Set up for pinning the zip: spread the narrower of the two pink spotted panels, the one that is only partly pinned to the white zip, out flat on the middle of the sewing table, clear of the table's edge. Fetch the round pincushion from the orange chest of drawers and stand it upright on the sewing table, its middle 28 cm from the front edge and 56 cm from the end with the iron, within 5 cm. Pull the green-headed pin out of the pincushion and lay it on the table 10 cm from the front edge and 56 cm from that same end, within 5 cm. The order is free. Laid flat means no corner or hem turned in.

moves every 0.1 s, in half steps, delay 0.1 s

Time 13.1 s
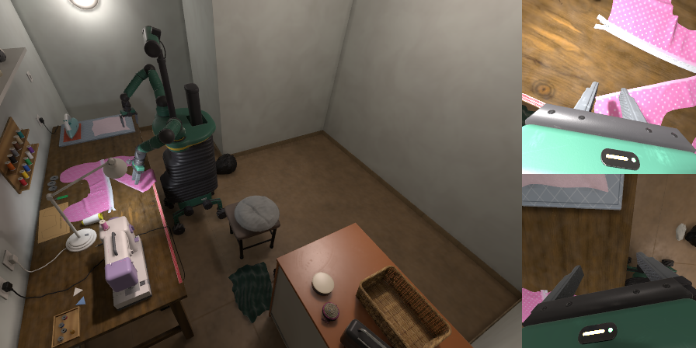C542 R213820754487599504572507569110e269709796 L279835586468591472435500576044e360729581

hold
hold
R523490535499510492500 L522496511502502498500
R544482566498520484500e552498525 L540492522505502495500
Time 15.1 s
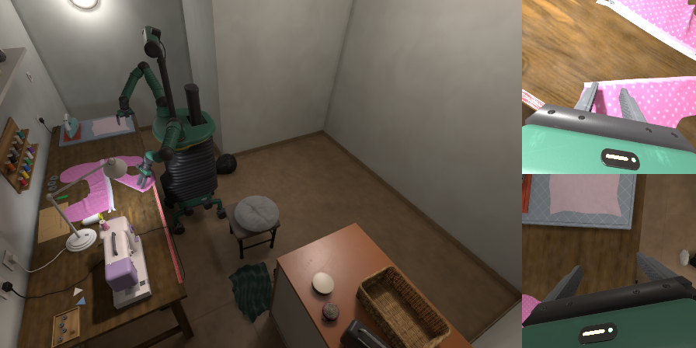C542 R205811748466591525569506572110e264700782 L279857595464584460426500567044e354760576

R460478447522486525500 L497508494497502505500
R458476448522486525500 L493500483493506507500
R458478446522486525500 L487500468488512512500
R460478445522486525500e446524439 L482500458484516517500
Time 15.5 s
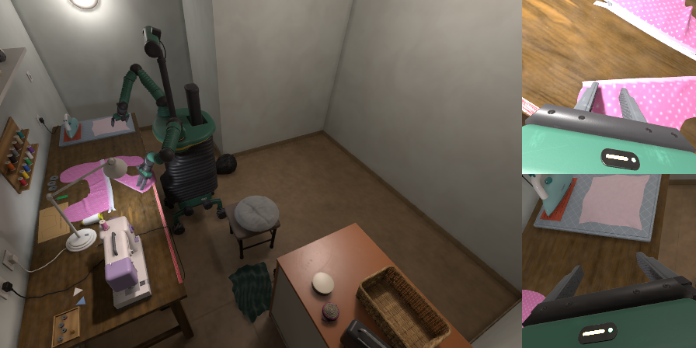C542 R196807737448578534560506579110e254700769 L278859593459581458428500569044e354763577

R460478445522486525500 L477500453486518516500
R460478445522486523500 L472500450488520514500
R462478447520488523500 L470500448491522509500
R467480452519488521500 L470502448497522505500
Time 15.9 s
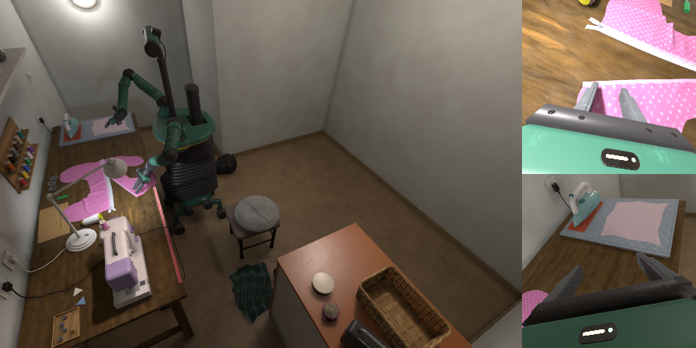C542 R187803726432562539551502586110e243705756 L272858584445572457438500578045e359762577

R476484463515490516500 L466502448500522502500
R484488476510494511500 L464502451500520500500
R492492489 L463502453500520500500
L463502457500520500500
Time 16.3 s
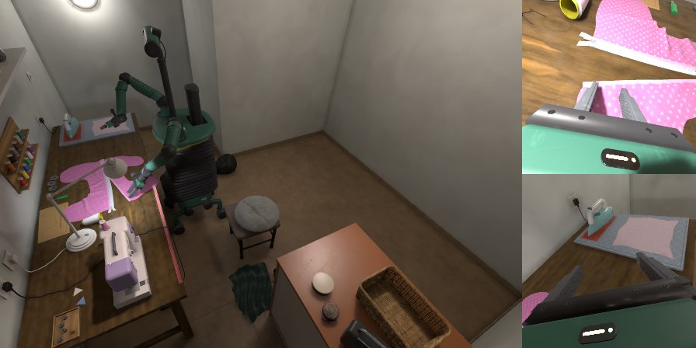C542 R183800718424551540546499589110e239709746 L265858574438571465451500587045e359756577

R500498500500500502500 L464502459500520500500
L462502463500518500500
L462502465500516500500
L463502469500516500500
